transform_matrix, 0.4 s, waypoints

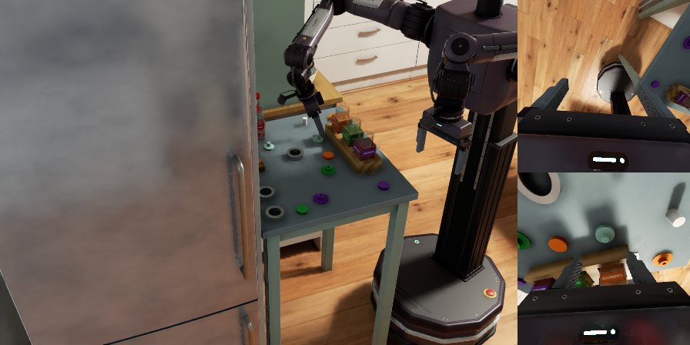R 349 -381 949, -30 18 -94, -50 -86 -1, 71. L 488 215 1195, 0 0 -100, 0 -100 0, 110. Base. Camera 1537 904 2058, -46 -65 -60, -80 60 -3
right matrix: 0.812 -0.502 -0.299 0.349 -0.468 -0.865 0.182 -0.381 -0.350 -0.008 -0.937 0.949; gripper: 0.071
left matrix: 1.000 0.000 -0.001 0.488 0.000 -1.000 0.001 0.215 -0.001 -0.001 -1.000 1.195; gripper: 0.110
base: 0.000 0.000 0.000

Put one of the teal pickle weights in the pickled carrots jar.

right matrix: 0.813 -0.500 -0.297 0.347 -0.467 -0.866 0.178 -0.384 -0.347 -0.006 -0.938 0.919
left matrix: 1.000 0.001 -0.002 0.488 0.001 -1.000 0.000 0.216 -0.002 0.000 -1.000 1.195
